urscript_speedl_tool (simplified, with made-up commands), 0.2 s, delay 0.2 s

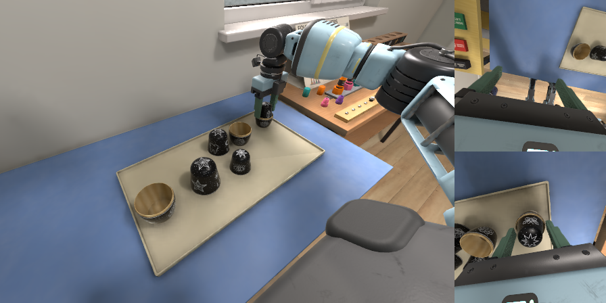R 129 333 532, 0 100 -1, 78 1 63, 62. L -327 70 8, 0 100 0, 83 0 56, 110. Base. Head -34 45. Camera 396, 0 71 71, 100 0 0

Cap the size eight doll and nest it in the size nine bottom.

right: speedl(in_tool([-0.002, -0.007, -0.072, 0.00, 0.00, 0.00]), a=5)
right: rq_move(83)
left: speedl(in_tool([0.000, 0.000, 0.000, 0.00, 0.00, 0.00]), a=5)
left: rq_move(0)
set_base([0.000, 0.000, 0.00])
set_head([0.00, 0.00])
